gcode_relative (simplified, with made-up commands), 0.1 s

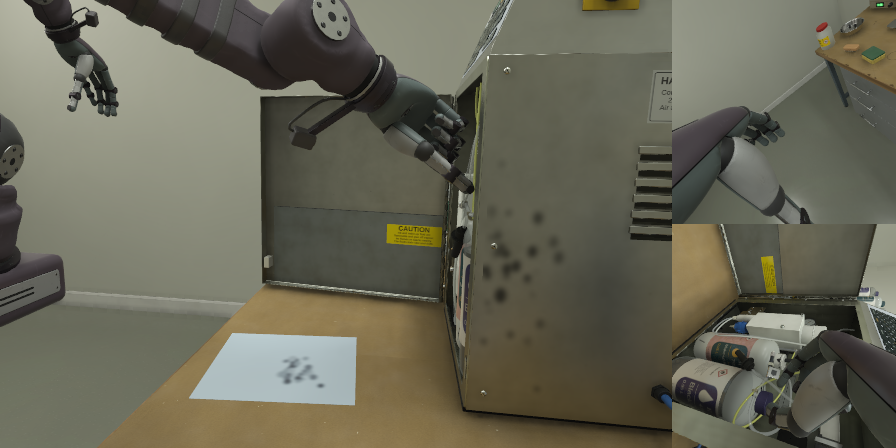R 86 -841 261, -7 -76 -65, 100 -10 0, 11, tips 15 22 140, 15 61 141, 6 35 80, -9 32 70, -22 32 63. L 482 -79 369, 0 0 -100, -100 0 0, 114, tips 15 24 137, 21 -109 141, 4 -109 141, -13 -110 136, -28 -111 118. Camera -512 -779 309, 97 15 -17, 16 -99 2

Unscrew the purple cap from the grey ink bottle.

T1 G91 G1 X0.1 Y-3.4 Z-0.1 A0.0 B0.0 C0.0 S5.6
T1 M100 (thumb) 0.0 4.8 0.0
T1 M100 (index) 0.1 -5.2 0.0
